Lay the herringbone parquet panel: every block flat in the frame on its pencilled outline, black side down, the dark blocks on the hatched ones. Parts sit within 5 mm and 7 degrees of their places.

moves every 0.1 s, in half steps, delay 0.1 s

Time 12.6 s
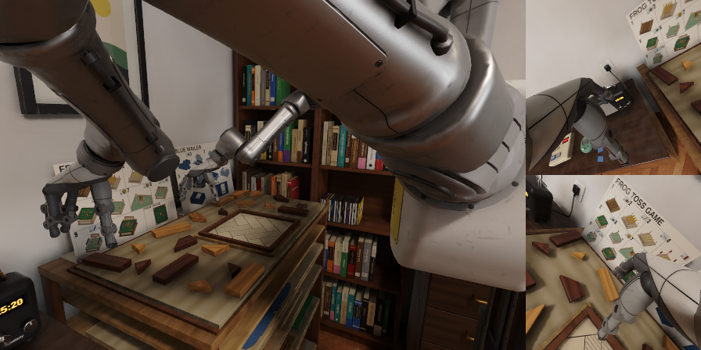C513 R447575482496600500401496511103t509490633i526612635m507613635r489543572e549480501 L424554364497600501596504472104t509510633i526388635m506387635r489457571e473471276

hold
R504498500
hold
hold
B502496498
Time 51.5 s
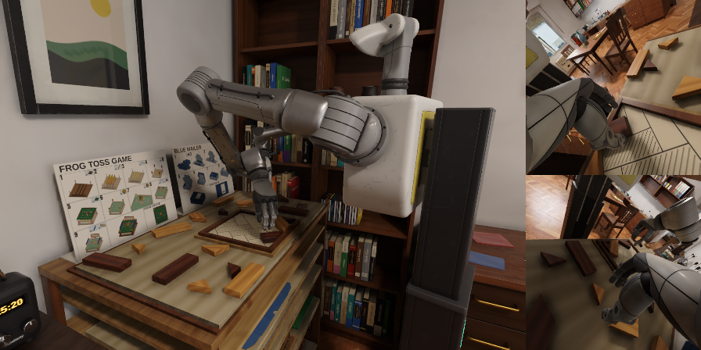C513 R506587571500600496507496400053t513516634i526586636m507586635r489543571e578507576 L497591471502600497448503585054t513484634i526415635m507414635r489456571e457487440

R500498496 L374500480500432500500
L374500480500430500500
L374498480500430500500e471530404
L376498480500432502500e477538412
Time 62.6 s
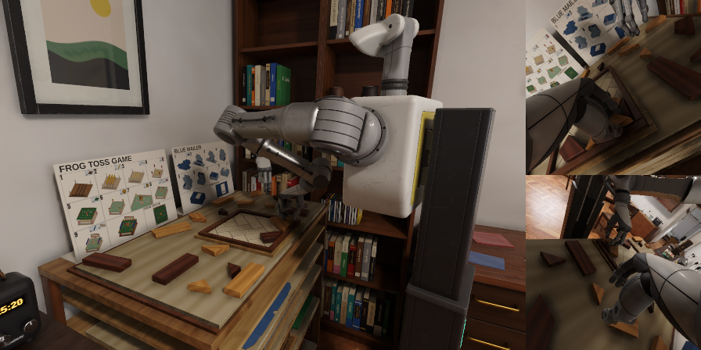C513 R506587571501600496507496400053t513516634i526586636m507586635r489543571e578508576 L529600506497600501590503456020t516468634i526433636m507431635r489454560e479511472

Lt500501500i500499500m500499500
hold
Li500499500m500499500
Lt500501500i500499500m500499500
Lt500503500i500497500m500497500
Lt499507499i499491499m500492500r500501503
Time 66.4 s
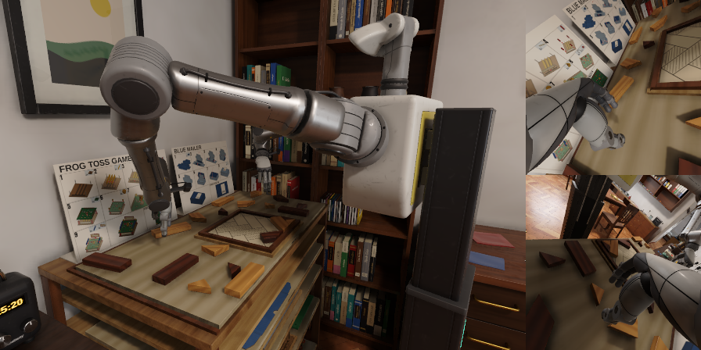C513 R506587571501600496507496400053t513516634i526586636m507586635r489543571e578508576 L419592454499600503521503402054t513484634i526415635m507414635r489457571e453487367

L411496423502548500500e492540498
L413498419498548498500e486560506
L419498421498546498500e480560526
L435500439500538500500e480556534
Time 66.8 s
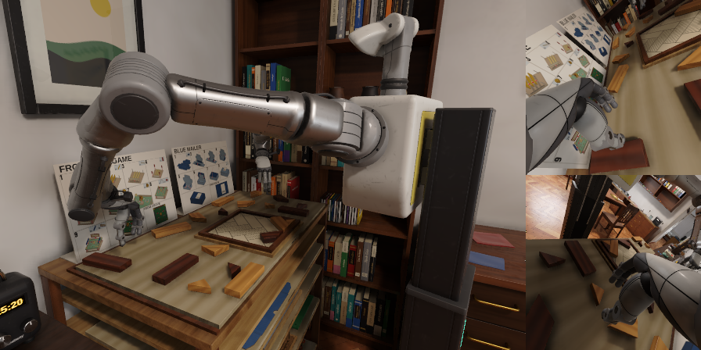C513 R506587571501600497507497400053t513516634i526586636m507586635r489543571e578507576 L399592437501600504485504401054t513484634i526415635m507414635r489457571e451496367

L455500459500528500500e484548534
L480498480498514500500e488532526
hold
hold
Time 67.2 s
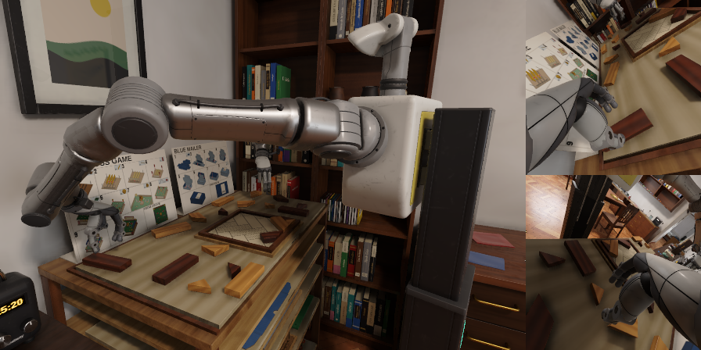C513 R506588571501600496507496400053t513516634i526586636m507586635r489543571e579508576 L393592431501600503472504404054t513484634i526415635m507414635r489457571e449503370

hold
L502498500500500500500
hold
L512506498
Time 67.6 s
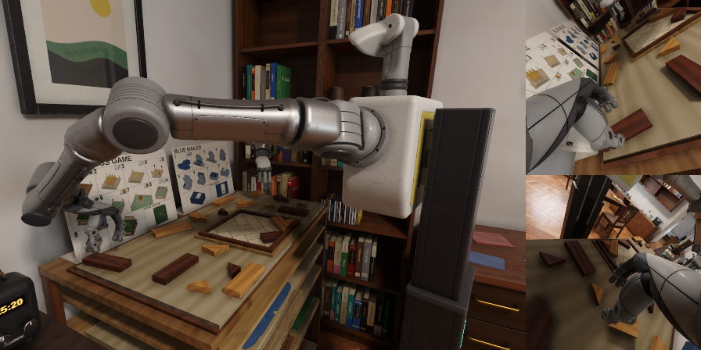C513 R506587571501600496507496400053t513516634i526586636m507586635r489543571e578508576 L393592431501600503472504404054t513484634i526415635m507414635r489457571e449503371

L530520492500502500500
L540530487
L534534490500502500500
L522534494
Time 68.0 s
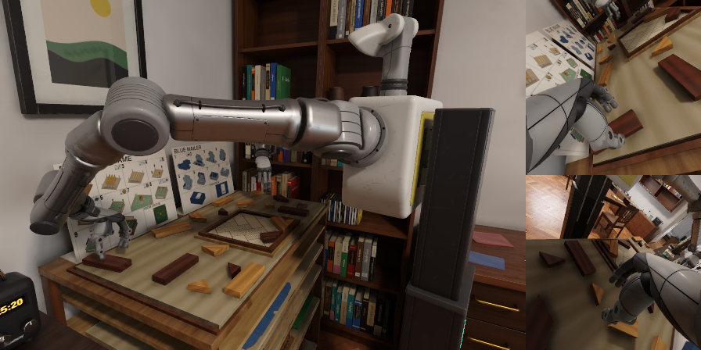C513 R506587571501600496507496400053t513516634i526586636m507586635r489543571e578508576 L398597429501600503471504404054t513484634i526415635m507414635r489457571e450503368

L510534500
L504528500
L502520500
L504512500
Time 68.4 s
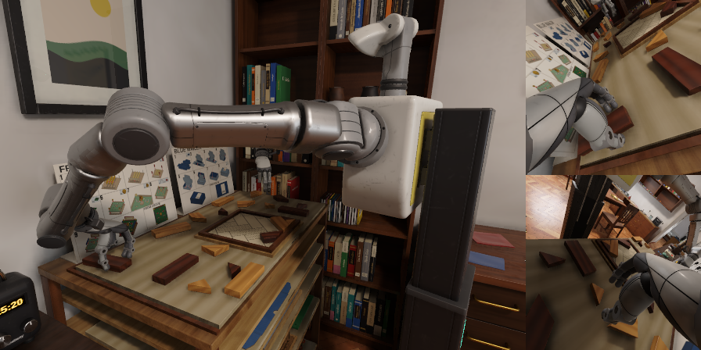C513 R506587571501600496507496400053t513516634i526586636m507586635r489543571e578508576 L399605429502600503471504404054t513484634i526415635m507414635r489457571e450508368

hold
L504498500
hold
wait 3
L504496502
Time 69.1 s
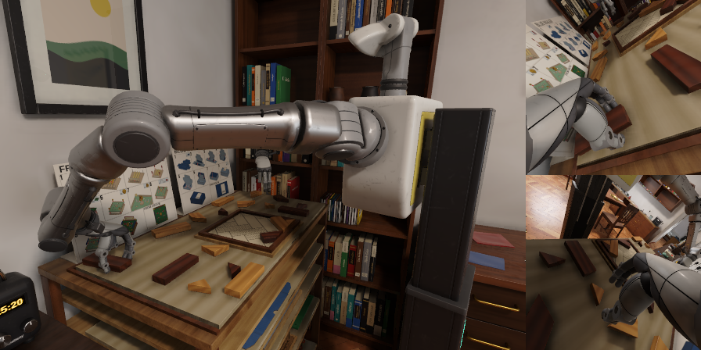C513 R506587571501600496507496400053t513516634i526586636m507586635r489543571e578508576 L400606429501600503471504404054t513484634i526415635m507414635r489457571e450508368

hold
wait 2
Lt501497500i500503500m500503500
Lt501495500i500505500m500505500
hold
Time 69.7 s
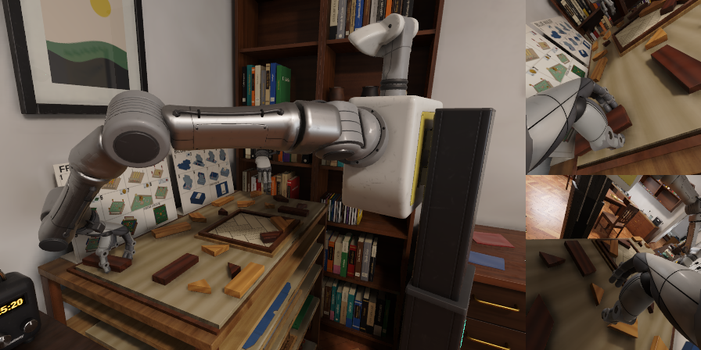C513 R506587571501600496507496400053t513516634i526586636m507586635r489543571e578508576 L400606429501600503471504404051t513483634i526416635m507416635r489457571e450508368

Lt501496500i500504500m500505500
Lt500497500i500504500m500505500
Lt500497500i500504500m500505500
Lt500501500i500504500m500499500
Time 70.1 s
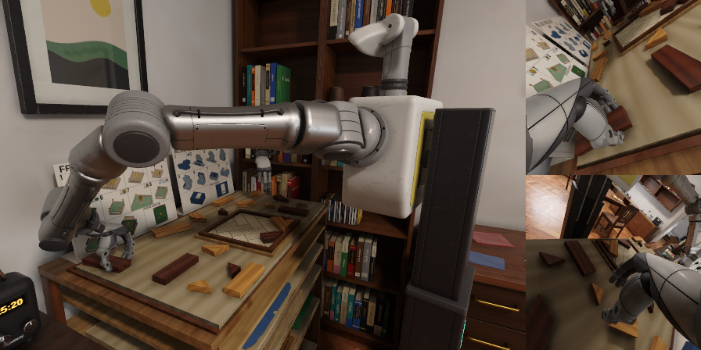C513 R506587571501600496507496400053t513516634i526586636m507586635r489543571e578508576 L400606429501600503471504404043t514479634i526421635m507421635r489457571e450508368

Lt500496500i500501500m500502499
Lt501487498i499504499m499506498r500499498
Lt502478495i499508498m499511497r500500497
L504490500t502477495i499510498m499511497r500500497
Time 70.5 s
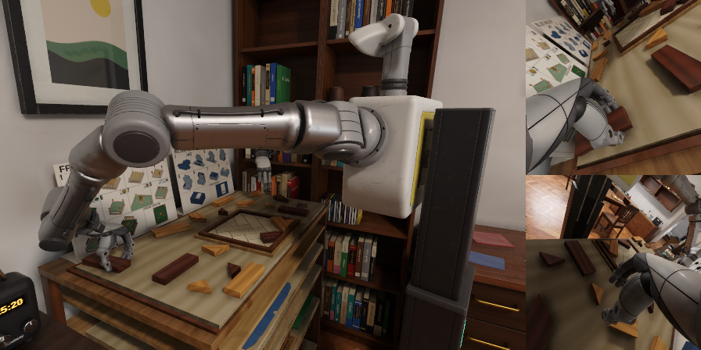C513 R506587571501600496507496400053t513516634i526586636m507586635r489543571e578508576 L400606429501600503471504404041t514479634i526422635m507422635r489457571e450508368

L504478500t502477495i499511498m500512497r500500497
L502464500t501478495r500500497
L502456502t501478495r500500497
L516454508500510500500t501478495r500500497
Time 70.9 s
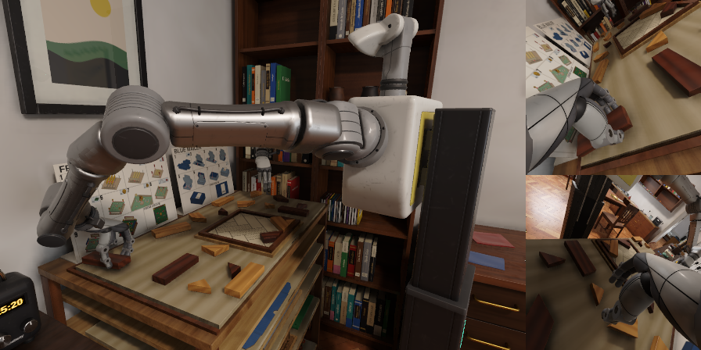C513 R506587571501600496507496400053t513516634i526586636m507586635r489543571e578508576 L400602429501600503471503404039t514478634i525423635m507422635r489456567e450506367

L538454519500526500500t501478495r500499497
L562464535500548500500t501478495r500499497e492478528
L589482549500568500500t501478495e487488544
L605494559500580500500t501478495r500499498e483492560
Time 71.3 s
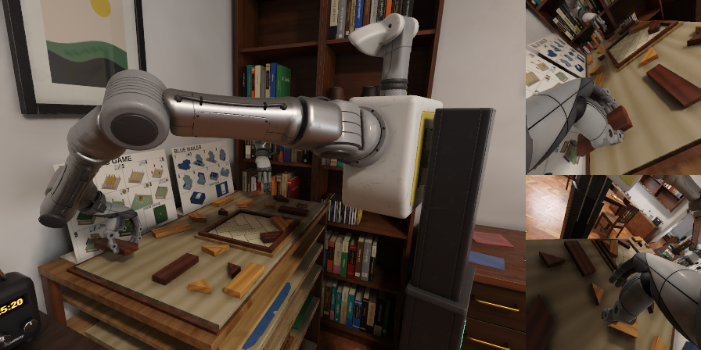C513 R506587571501600496507496400053t513516634i526586636m507586635r489543571e578507576 L409593434501600503447503415039t514478634i525423635m507422636r489456562e450499370

L609498563500584500500t501478495
L609498563500584498500t501478495r500499499
L611498561498584498500t501478495r499498499
L611496561498586498500t501478495
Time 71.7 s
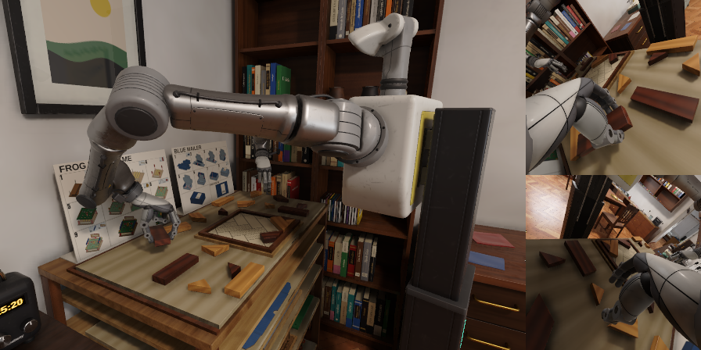C513 R506587571501600496507496400053t513516634i526586636m507586635r489543571e578507576 L432593447503600502408503461039t514478634i525423635m507422636r489455561e447497384

L611496563500586498500t501478495e491492606
L611498563500584498500t501478495e498490614
L613498562498584498500t501478495
L611498561498584500500t501478495m499512496
